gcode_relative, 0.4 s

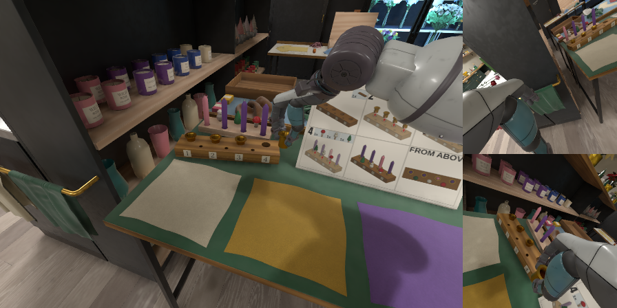R 758 -108 141, 0 -1 -100, 89 46 0, 21, tips 22 37 152, 30 78 154, 6 79 154. L 409 599 154, 0 0 -100, -100 0 0, 119, tips 21 13 152, 30 -130 154, 6 -130 154. Base. Head 4 37. Camera 264 6 447, 80 6 -60, 7 -100 0

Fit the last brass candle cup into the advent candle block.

T1 G91 G1 X66.6 Y32.2 Z-24.5 A-2.8 B-5.8 C2.7 S5.3
